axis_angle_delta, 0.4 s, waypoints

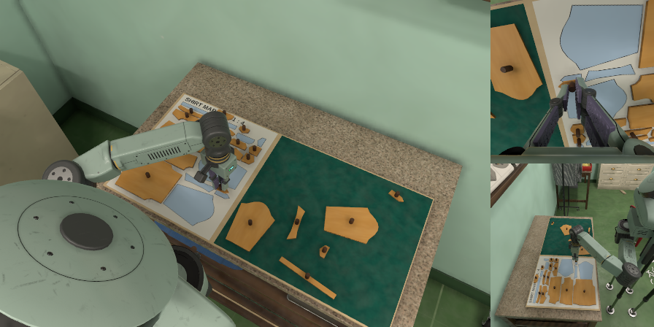R 548 143 71, 0 0 -100, 4 100 0, 11. Base. Camera 136 -262 1042, 44 34 -84, 59 -81 -2

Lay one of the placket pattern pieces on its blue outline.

position: 0.0 0.0 -2.3; rotation: -0.78 -0.21 0.59 0.1; gripper: 0.0
base: 0.0 0.0 0.0
